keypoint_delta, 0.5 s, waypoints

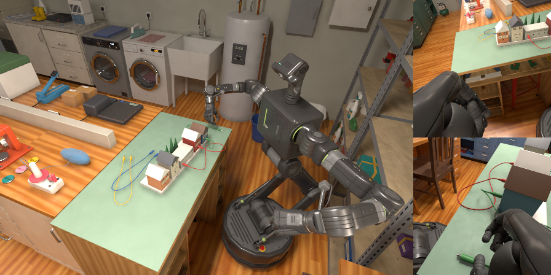R 87 949 1327, 43 88 -18, -39 0 -92, 11, tips 18 29 106, 18 65 108, 6 44 74, -10 40 66, -21 39 59. L 264 733 466, 7 91 40, 98 0 -18, 0, tips 21 -44 80, 18 -47 124, 6 -44 74, -10 -41 67, -22 -39 60. Base. Camera 1865, 1 63 78, 100 -2 0

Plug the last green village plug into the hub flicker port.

R510531497t500500500i500500500m500500500r500500499l500500500 L500500500500500500500500500t501500500i500499501m500500500r500500501l500500500
